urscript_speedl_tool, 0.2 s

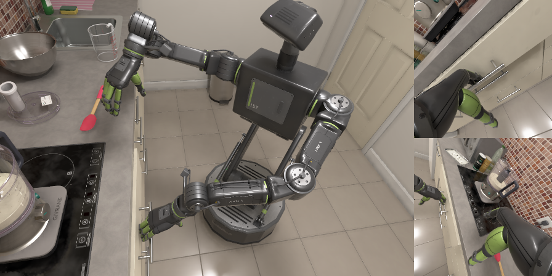R -206 498 605, 0 100 0, -57 0 -82, 96, tips 15 -12 123, 21 106 124, 4 106 125, -13 107 122, -28 104 102. L -93 807 349, 0 100 -1, 99 0 16, 96, tips 15 12 123, 21 -106 124, 4 -106 125, -13 -107 122, -28 -104 102. Camera 1585, 5 73 68, 100 -7 0

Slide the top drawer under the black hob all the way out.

speedl(in_tool([0.000, 0.000, 0.000, 0.00, 0.00, 0.00]), a=5) # right
rq_move(0) # right
set_thumb([0.000, 0.000, 0.000]) # right
set_index([0.000, 0.000, 0.000]) # right
set_middle([0.000, 0.000, 0.000]) # right
set_ring([0.000, 0.000, 0.000]) # right
set_little([0.000, 0.000, 0.000]) # right
speedl(in_tool([0.001, 0.000, 0.017, 0.00, 0.00, 0.00]), a=5) # left
rq_move(0) # left
set_thumb([0.000, 0.000, 0.000]) # left
set_index([0.000, 0.000, 0.000]) # left
set_middle([0.000, 0.000, 0.000]) # left
set_ring([0.000, 0.000, 0.000]) # left
set_little([0.000, 0.000, 0.000]) # left
